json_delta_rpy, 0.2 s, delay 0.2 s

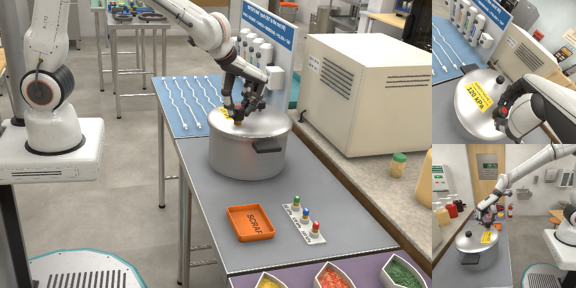R 610 4 223, 0 0 -100, 90 45 0, 26, tips 22 41 176, 34 89 178, 8 87 177, -14 61 79, -31 59 72. Base. Camera 333 -1186 735, 15 87 -46, 99 -15 5

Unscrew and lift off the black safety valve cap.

{"arm": {"position": {"x": 0.1, "y": 0.4, "z": 0.5}, "rotation": {"roll": 0.0, "pitch": 0.1, "yaw": 17.9}, "grip": 0.08}}
